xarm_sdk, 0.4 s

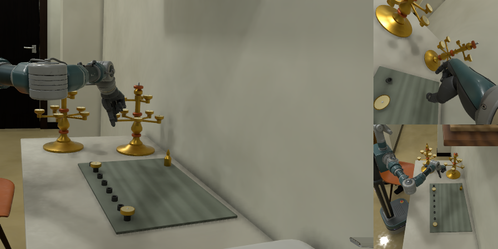R 466 -357 182, 17 -21 -96, 78 62 0, 41, tips 15 8 124, 15 85 125, 6 43 74, -10 40 66, -22 39 59. Base. Camera -601 -1403 495, 81 55 -20, 57 -82 7
arm.set_servo_cartesian([466.0, -357.0, 182.0, 179.8, 15.4, 128.6])
arm.set_gripper_position(362)
arm.move_thumb(14.8, 8.1, 124.4)
arm.move_index(15.0, 84.9, 125.3)
arm.move_middle(6.5, 43.1, 73.8)
arm.move_ring(-9.8, 40.1, 66.0)
arm.move_little(-21.5, 39.4, 59.2)
base.move(0.0, 0.0, 0.0)

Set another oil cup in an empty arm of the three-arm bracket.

arm.set_servo_cartesian([398.2, -366.7, 114.9, 180.2, 20.7, 143.7])
arm.set_gripper_position(361)
arm.move_thumb(14.8, 8.2, 124.4)
arm.move_index(15.0, 85.1, 125.3)
arm.move_middle(6.5, 43.3, 73.5)
arm.move_ring(-9.8, 40.3, 66.0)
arm.move_little(-20.8, 39.4, 59.4)
base.move(0.0, 0.1, 0.0)
